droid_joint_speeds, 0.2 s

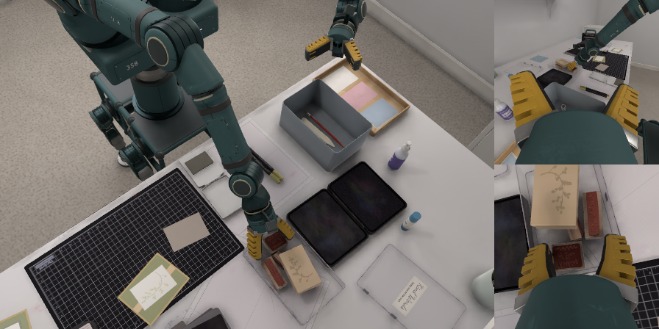R joints -16 83 -32 62 156 -2 44, 795 -122 36, 65 -7 -76, -10 -99 0, 68. L joints 37 43 4 104 74 72 17, 562 259 245, 48 -87 -7, -87 -47 -15, 87. Torso joints 114. Camera 991 -418 1037, -36 34 -87, 64 77 4

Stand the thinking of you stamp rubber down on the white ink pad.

[0.01, -0.01, 0.00, 0.02, -0.01, 0.01, -0.01, 0.23, 0.00, 0.00, 0.00, 0.00, 0.00, 0.00, 0.00, 0.00, 0.000]
